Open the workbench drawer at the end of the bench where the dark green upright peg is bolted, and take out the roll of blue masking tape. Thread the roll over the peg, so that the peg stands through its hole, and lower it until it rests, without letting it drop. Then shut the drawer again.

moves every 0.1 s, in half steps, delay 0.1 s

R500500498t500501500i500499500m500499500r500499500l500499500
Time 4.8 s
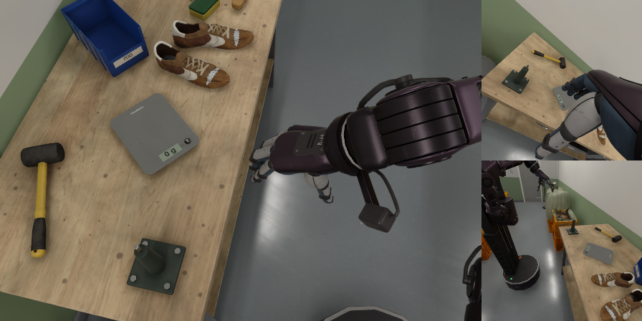C562 R508615300500600500406500535080t513490603i518589604m503590605r489590602l476588586e589595315

R503514507499496504500t500512501i500488501m500488500r500488500l500491504
R508536522500490510500t500512501i500486501
R515560540499482518500t500514500i500487500m500488500r500489500l500492504
R520580553499476524500t500512500i500489500m500488500r500489500l501487503
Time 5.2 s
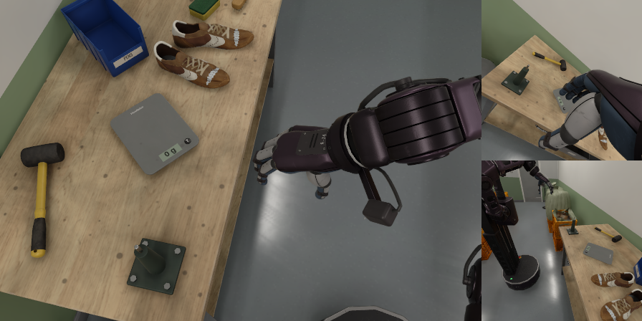C562 R509622305493600499404493529061t513503604i518575605m503577605r490578602l476579590e595601323

R521592559499476528500t500513500i500488500m500488500r500488500l501490502
R521594557497476528500t500506500i500495500m500488500r500488500
R518596554497476526500t500505500i500495500m500495500r500495500l500496500
R516596554497478526500t500503500i500497500m500496500r500496500l500496500
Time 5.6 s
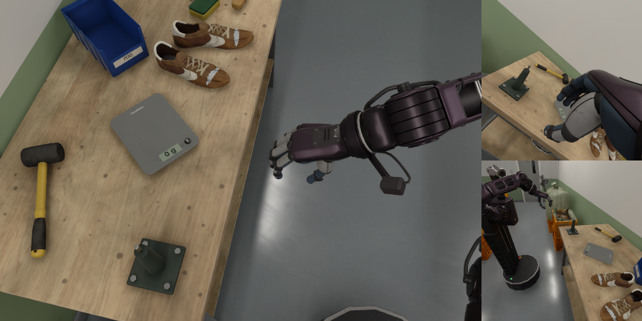C562 R513641317474596494404474512038t513513604i518565605m503564605r490564602l477568592e607625341

R514598554497482526500t500503500l500496500
R514598554497484526500t500507499i500496499m500497499
R510602551497484526500t500499500i500499500m500499500
R506604550499486524500t500499500
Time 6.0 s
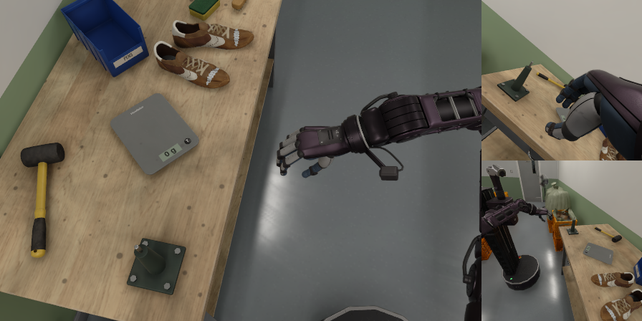C562 R515659327458590488409458501030t513518604i518561605m503561605r490563602l477565592e614649347

R505604548499490524500t500498500m500501500e537626479
R501606545499494524500i500501500e534612470
R499604545499496524500
R496604542502498523500
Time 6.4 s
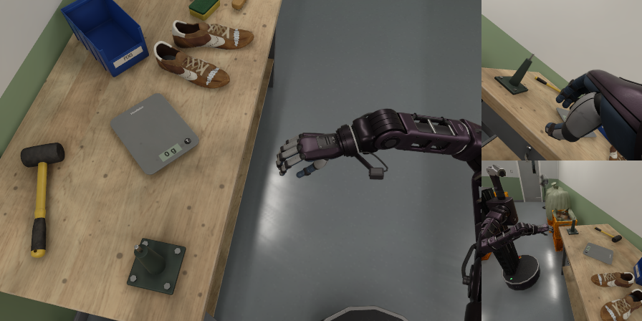C562 R515684339442580483420441496033t513516604i518562605m503562605r490562602l477564592e622682342

R492608541502502523500
R487606536504504523500
R481608533504508523500
R478608530504510521500
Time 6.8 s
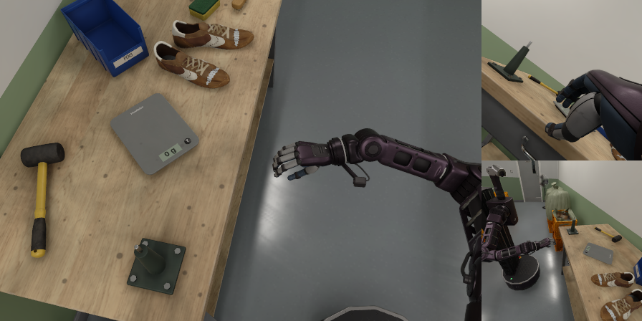C562 R513703346430570485430429497033t513516604i518562605m503562605r490562602l477564592e621700334

R475606526506514522500
R469606524506518522500
R461604523506520520500
R455598522507524518500
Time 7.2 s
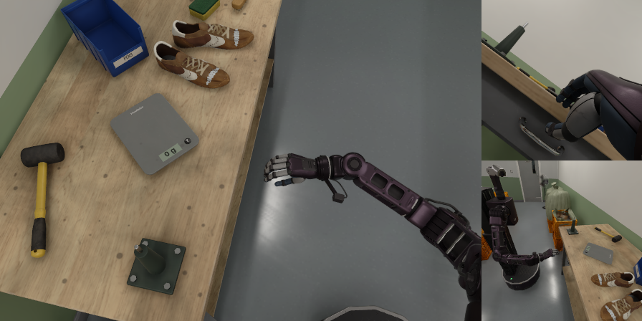C562 R506728353418557497443418502033t513516604i518562605m503562605r490562602l477564592e604726313

R452584517507526516500
R446568514508526514500
R445548512506524511500
R445528512505518507500
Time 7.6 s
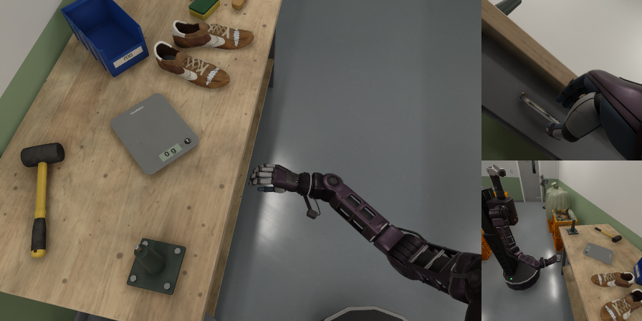C562 R496742356413548512453412507033t513516604i518562605m503562605r490562602l477564592e589731303

R447512510504510503500
R453502509
R460498508500502500500
R462498507
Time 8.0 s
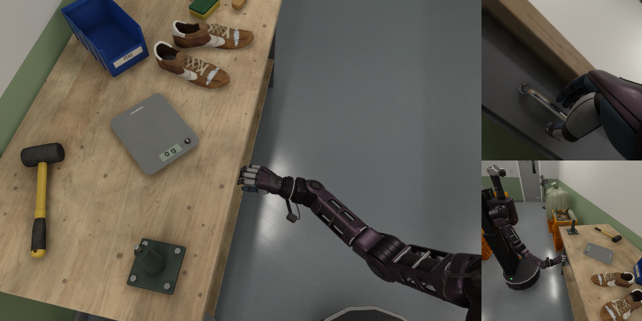C562 R484744359413545518456411509033t513516604i518562605m503562605r490562602l477564592e573728302

R473498505
R487498502
hold
hold
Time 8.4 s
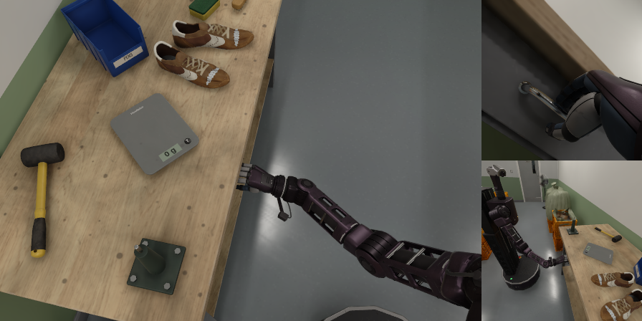C562 R480744360413545518456411509033t513516604i518562605m503562605r490562602l477564592e569726304

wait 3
R501498496
hold
hold
R500498498i500499500m500499500r500498500
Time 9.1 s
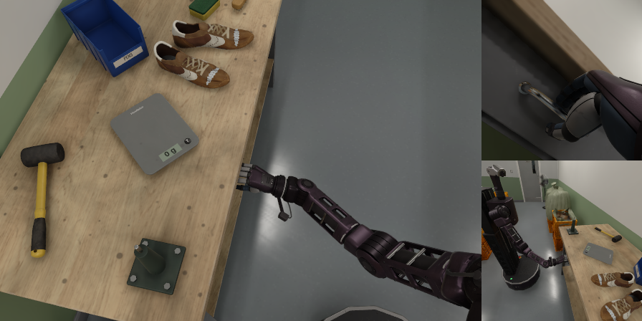C562 R480744360413545518456411509033t513516604i518562605m503562605r490562602l477564592e569726303

R502496498t500503500i500498500r500496500l500496500
R503492496t501514498i500493499m500497500r500495500l500494500
Rt500504500i500495500m500496500r500494500l500496500
Rt500502500i500496500m500496500r500494500l500495500
Rt500500501i500497500m500496500r500494500l500495500
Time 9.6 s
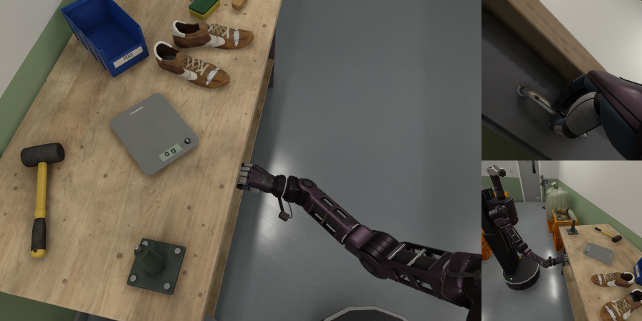C562 R481743360413545518456411509022t513523604i518556605m503558605r490555602l477559592e570727303

Ri500496500m500496500r500494500l500495500
Rt500503500i500496500m500496500r500494500l500495500
Rt500504500i500496500m500496500r500494500l500494500
Ri500496500m500496500r500494500l500494500
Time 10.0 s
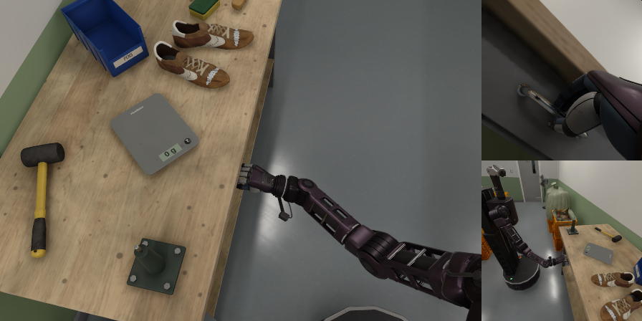C562 R481743360413545518456411509015t513525604i518552605m503554605r490548603l477553592e570727303

Rt500504500i500496500m500495500r500495500l500494500
Rt500499500i500496500m500495500l500494500
Ri500495500m500495500r500499499
Ri500495500m500495500
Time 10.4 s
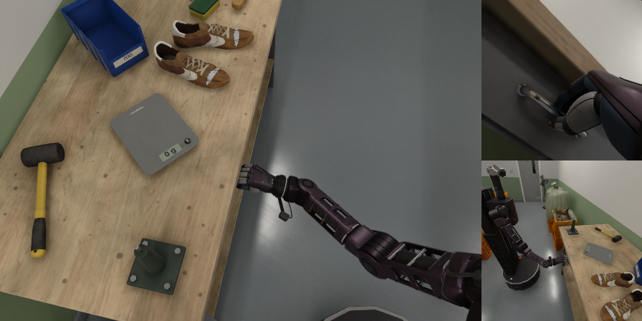C562 R481743360413545518456411509009t513525605i518547605m503548605r489544603l476545592e570727303

Ri500495500m500495500
Rt500510498i500496498m500498499r500498499
Rt502525491i499489494m500495497r501497499l500498500
Rt504536482i498483490m501493495r501495498
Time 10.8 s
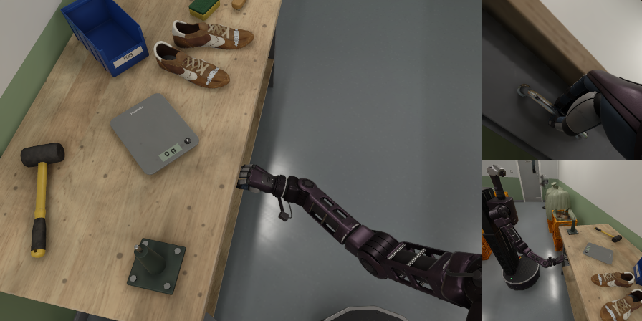C562 R481743360413545518456411509003t513527604i518543605m503543605r489545602l477544592e570727303

R504498499t505535480i498481490m501492495r501493497l501497499
R515496495l502496498e520506502
R528496491l502495498
R547494487
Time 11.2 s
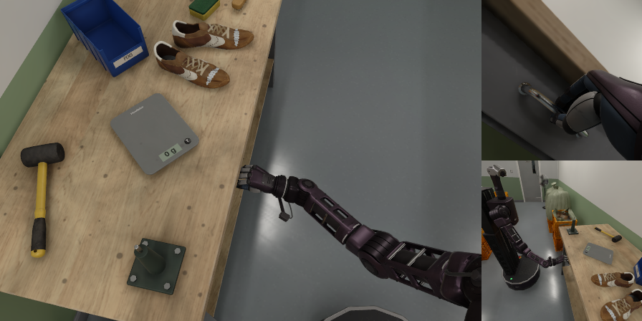C562 R482744359413545519456411509000t513530604i518542605m505542603r489544602l476544592e573728303

R564494484498500500500m499493496r502493497l502495498
R583494480
R594496476498500498500
R601496475495500493500
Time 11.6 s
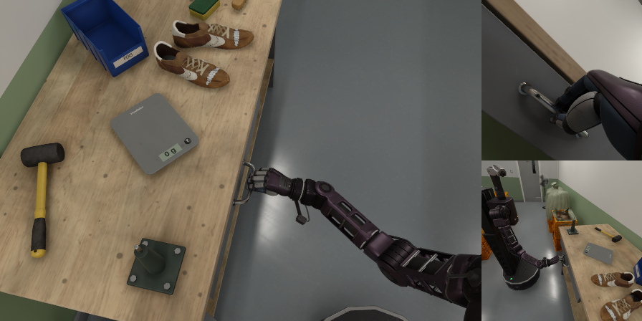C562 R497744356414546519454411509000t513530604i518542604m504541603r490543602l476543592e587733298

R601494475494500489500e611506483
R601494475494500487500e614496488
R601496475494500487500m500494497r500494497
R601496475494500487500
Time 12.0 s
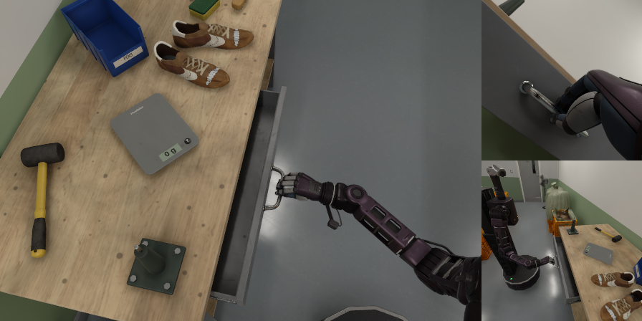C562 R516744352418554518447416510000t513529604i518541604m504541603r490543602l477543592e605733295

R599496474495500485500
R598496476495498485500
R598496476494498487500e591462481
R596496476494500487500t505535480i498484491m501495498l503496499
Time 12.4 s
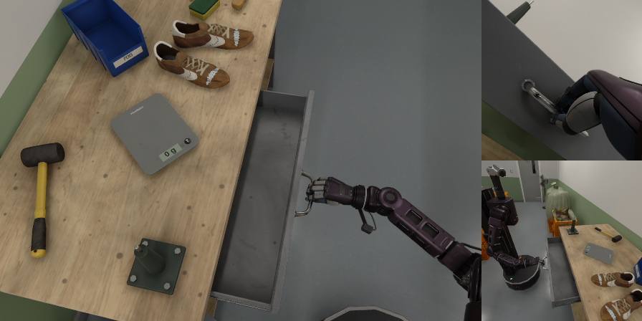C562 R536744347424563517438422512000t513529604i518541604m503541603r489543602l476543592e625729290

R590496477494500487500
R575496480494500487500
R556496484496500491500
R528498491t504536479i498485492m500496497
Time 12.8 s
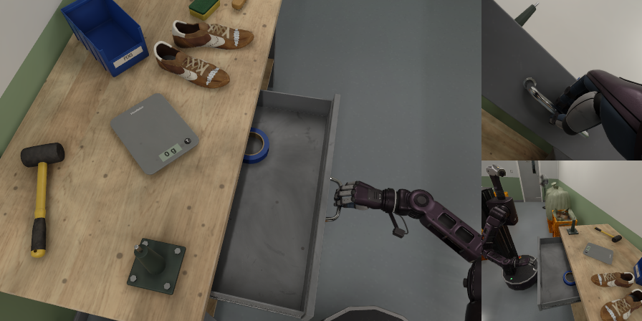C562 R555744343430570515431429514000t514528604i518541604m504540604r489543602l477542592e642720284

R509498496496500497500
hold
Rm501497498
Rt503528487i499489494r501496498l501498499
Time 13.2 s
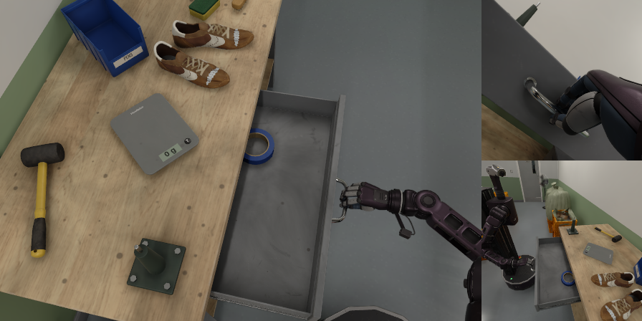C562 R556744343431571515431429514000t513528604i517541604m503540603r489543602l477542592e643720283

Rt501510497i500496499m500499500r500499499l500499500
Rt500499500i500501500m500501500r500501500l500501500
Rt500498500i500503500m499503500r500503500l500503500
Rt500497499i500505500m499505500r500504500l500506500
Rt500494499i500513500m499512500r500508500l500515500
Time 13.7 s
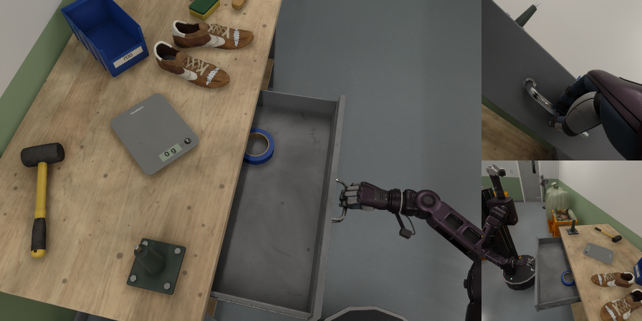C562 R556744343431571515431429515005t513525605i517543604m503542603r489545602l477544592e643720284

Ri500511501m500511501r500509500l500511500
Rt500499501r500508501l500506500
R502496498t500497501i500508501m501509502r500510501l500508500
R515478497496498497500t500494500i500510500m501511501r500510500l500510500
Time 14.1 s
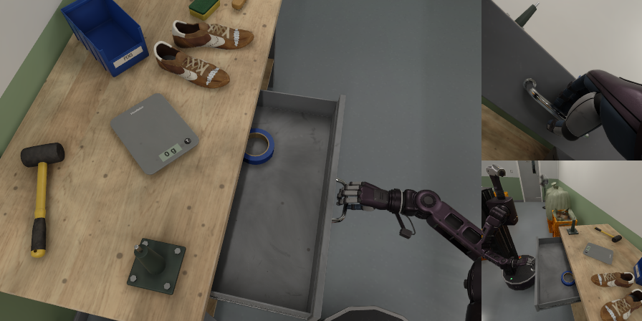C562 R557744343431571514431430515021t513520604i518555605m502554604r489555602l477556592e643719284

R531454496495496493500i500508500r500508500l500509500
R536426505492494490500e562430539
R527406520490492488500t500499500m500501500e559414564
R495406538492492490500e528428587
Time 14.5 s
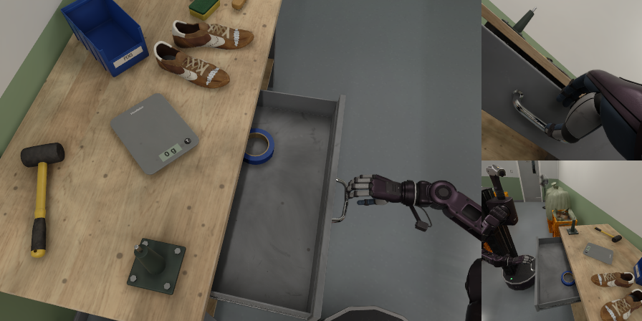C562 R564730344436576508425435516037t513514604i518564605m503564605r489564602l476566592e654706291

R461416554493492493500e493454600
R436438567495492493500
R423458572497494495500
R415480571499496496500
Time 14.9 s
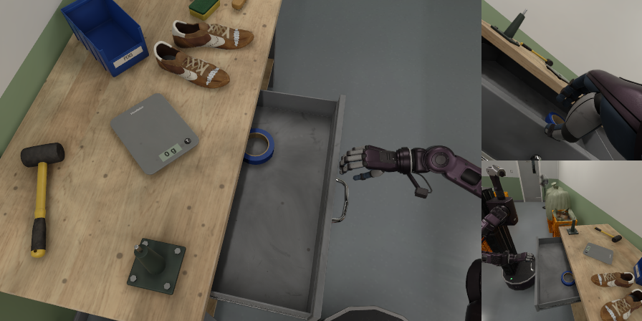C562 R553716357439580501421440514037t513515604i518564605m503564605r489564602l476566592e649697314

R409494570499498496500
R405506567499500494500e417472590
R408516565502500492500e413470579
R412526562502502490500e409476568
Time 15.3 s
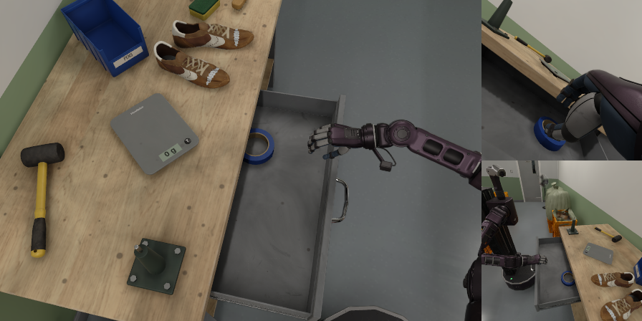C562 R536716369442582499419443513037t513515604i518564605m503564605r489564602l476566592e636694329

R415534561502504488500
R419542558503506484500
R422546554503508482500
R428556547503510476500
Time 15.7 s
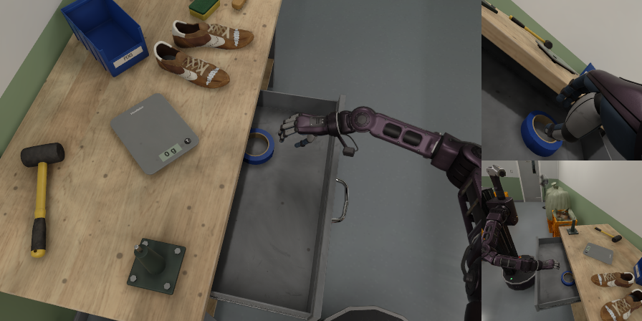C562 R517725384452588501414452515037t513515604i518564605m503564605r489564602l476566592e611690342

R433566538504510470500
R451558523504510470500
R470544508505508476500
R488524500503504486500
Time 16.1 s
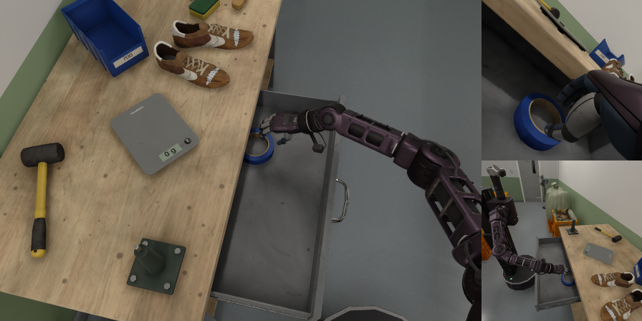C562 R508737390470595506407469521037t513515604i518564605m503564605r489564602l476566592e594692343

hold
hold
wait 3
R499500496
hold
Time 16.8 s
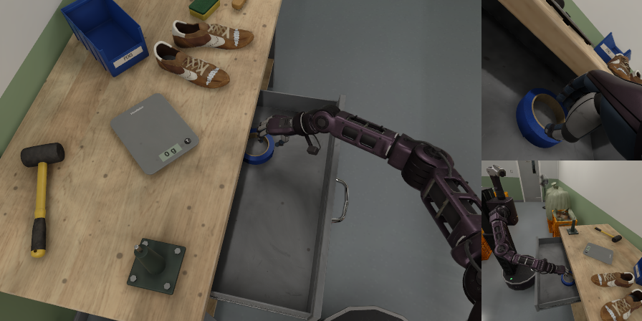C562 R507738390472596506407471521037t513515604i518564605m503564605r489564602l476566592e593692343

R499500496
hold
hold
R502522498
R506544499
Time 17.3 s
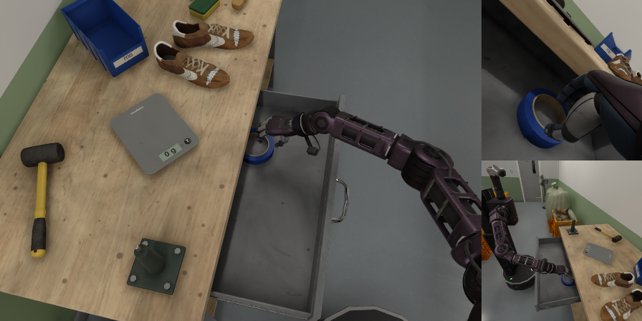C562 R507738390472596506407471521037t513515604i518564605m503564605r489564602l476566592e592692343

R504548499
R502540498
R500536498
R501532496
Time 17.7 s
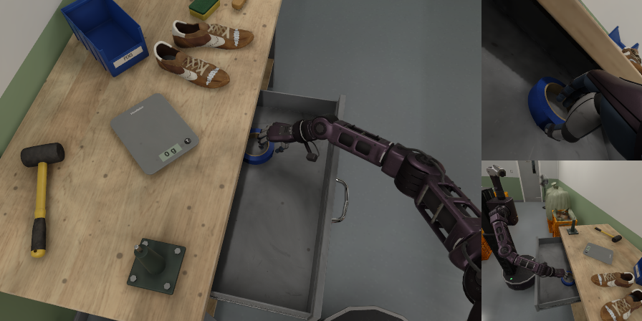C562 R508748390472596506407471521037t513515604i518564605m503564605r489564602l476566592e590697340

R500518498
R500504498
hold
Rt500505500i500495500m500495500r500495500l500497499
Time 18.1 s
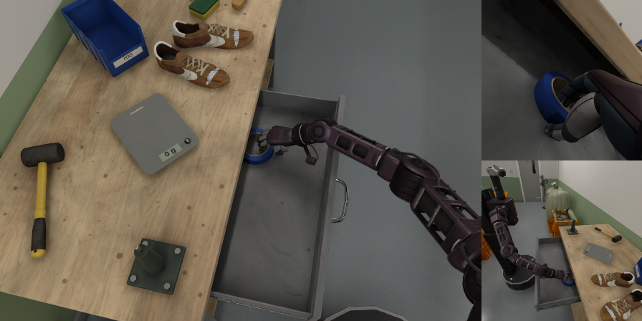C562 R508752390472596506407471521037t513515604i518564605m503564605r489564602l476566592e587699339

hold
Ri500495500m500495500r500495500l500496500
Rt500504500i500495500m500495500r500494500l500494500
Ri500495500m500495500r500495500
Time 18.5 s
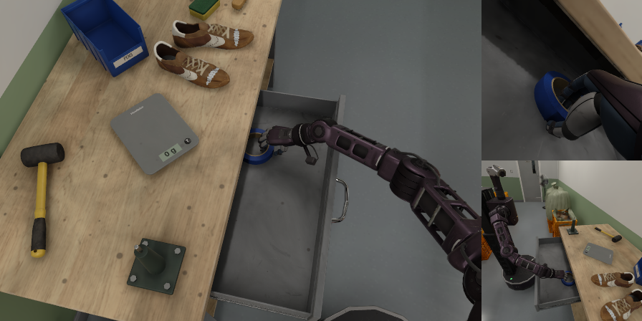C562 R508752390472596506407471521025t513520604i518558605m503558605r489558602l476560592e587699339

Rt500503500i500495500m500495500r500494500l500495500
Rt500503500i500495500m500495500r500494500l500495500
Rt500504500i500495500m500495500r500494500l500495500
Rt500499500i500499500m500495500r500499500l501495500
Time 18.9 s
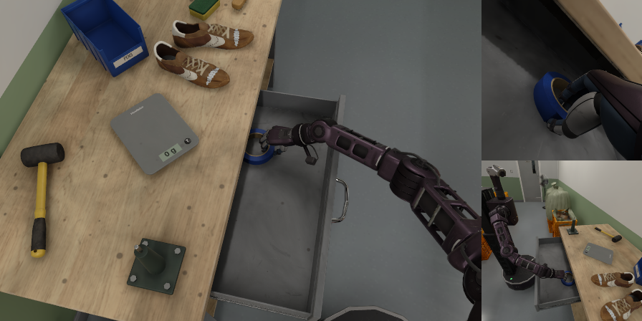C562 R508752390472596506407471521017t513522605i518553606m503551605r489551603l476554592e587699339

Rm500495500l501495500
Rm500494500l500495500
Rt500502500i500498500m500498500r500498499l500495500
Rt500511498i500494499m500499499
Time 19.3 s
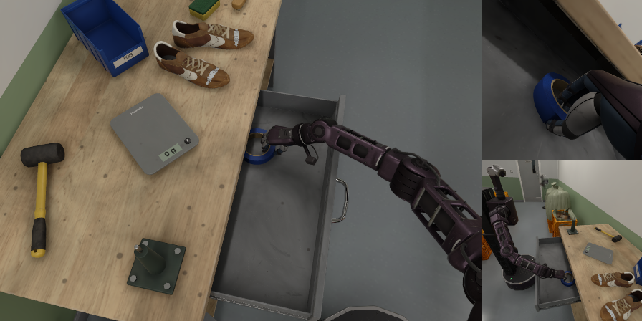C562 R508752390472596506407471521017t513520605i518552606m503547606r489551602l477548592e587699339

Rt501520495i500490497m500497498r501497499l500498500
Rt502525491i499488495m501495496
hold
Rt501524492i499486495m501493497r500498499l501496500
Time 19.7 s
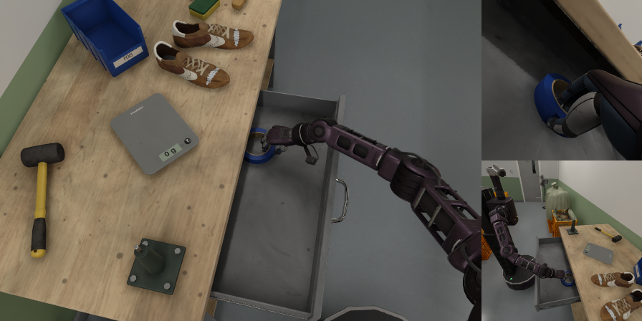C562 R508751390472596507407471521013t514524604i517551605m504548605r490550602l476548592e587699339

Ri500486495m500492497
hold
R503500496498500498500
R513492494497496495500
R527478489493490495500
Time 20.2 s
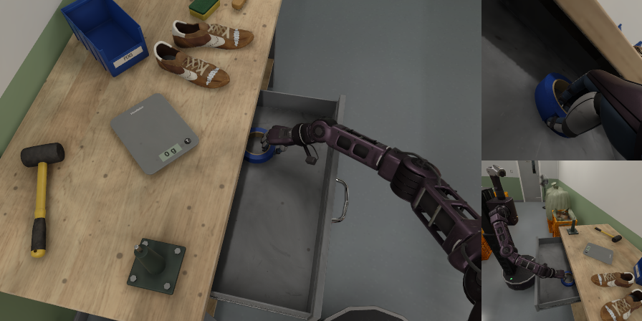C562 R508751390473596506406472521013t514524605i517551605m503547606r490549602l477546593e589699340

R538462485491484494500
R543448478491480492500
R543430466490474490500
R540416453490470490500t499523491l500500499
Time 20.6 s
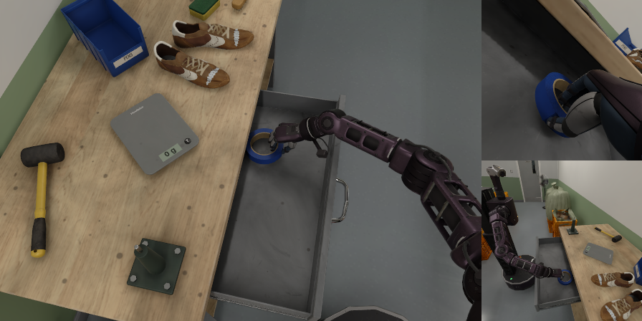C562 R516743387478598498403478511013t514524605i517551605m503547606r490549602l477544592e597692343

R528408442491470492500e548440517
R515404436493472497500e540438516
R499406431494474499500e526450511
R488406428496474501500
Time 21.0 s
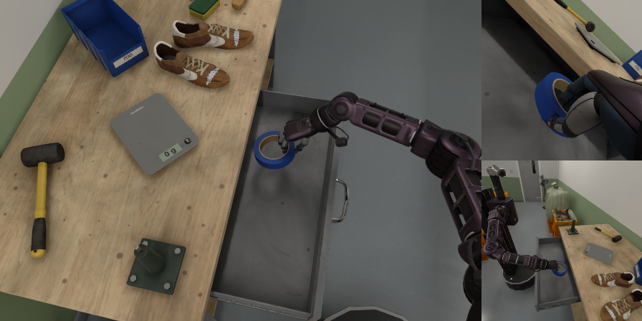C562 R522725375484598489402483492013t514524604i517551605m503547606r490549602l477544591e606680347

R477408428497476504500
R469412429499480506500
R461416429499482506500
R455420428498484508500
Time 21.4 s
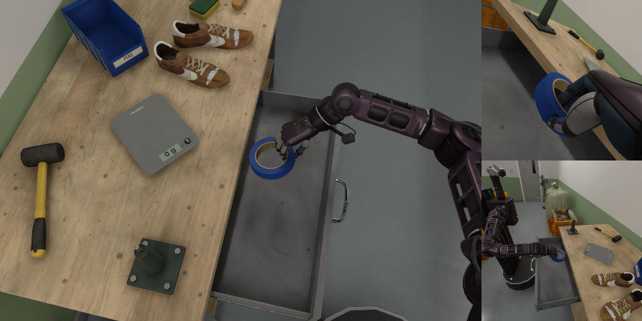C562 R517707360484598485405481476013t514524604i517551605m503547606r490549602l477544591e604676348

R449422429498484510500
R445426428498486510500
R440428429498488508500
R438432431500488508500e437490500
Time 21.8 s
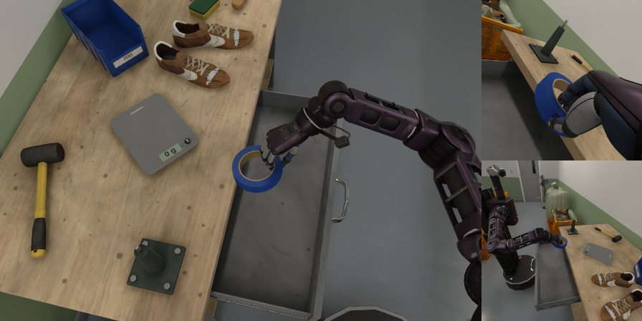C562 R507692347481597483409476467013t513524604i517551605m503547606r490549602l477544591e596678348

R436436432500488510500e431480499
R432436430500490510500e429474496
R428442431500492508500e423480489
R426446432500492508500e421476485
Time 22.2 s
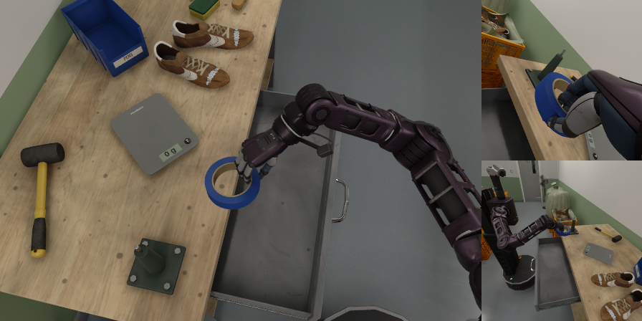C562 R493679333477595481413471460013t513524604i517551605m503547606r490549602l477544591e581675347

R424452432502492509500e422470481
R420456431503494507500
R417462433503494505500
R413470432506494503500
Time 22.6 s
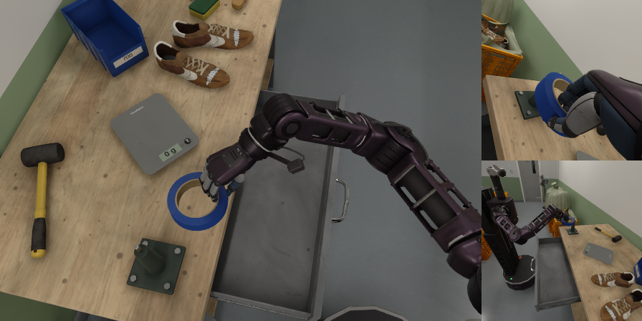C562 R475668317473595481417468454013t513524604i517551605m503547606r490550602l477544591e558668341

R411480432508494502500
R413490434508494500500
R429500447509496498500t499523492m501492496
R450506464509498498500
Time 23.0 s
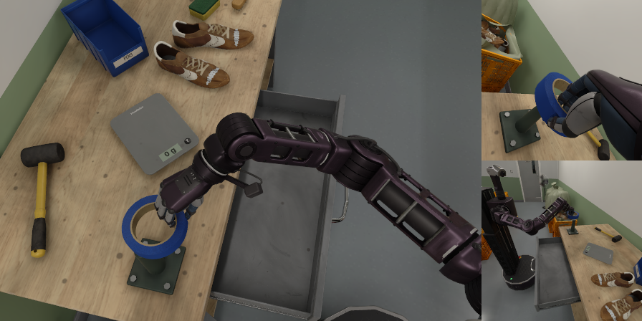C562 R456664304475596485419471448013t513524604i517551605m503547606r490550602l477544591e541662328

R475504481
hold
R500500498
hold
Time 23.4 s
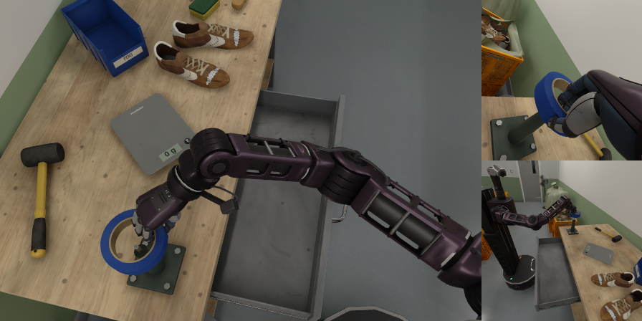C562 R451665300476596487419473447013t513523604i517551605m504547606r490550602l477544591e538661325

R500502498
R502514498
R502532500502500498500r500498500l499501501
R502548500
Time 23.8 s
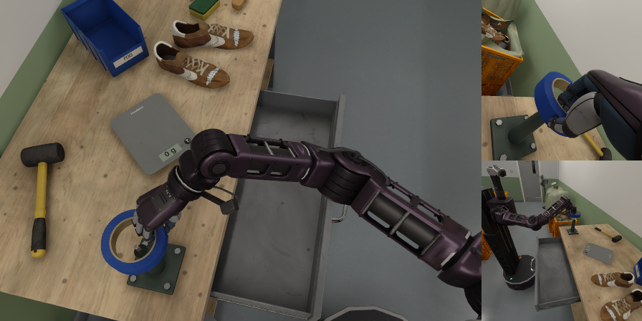C562 R451668301476596488419473447013t513523604i517551605m504547606r490550602l477544591e538663325

R500558498
R503566496t500523492i500488496r500497499l500499500
R503568496e515536509
R500570498
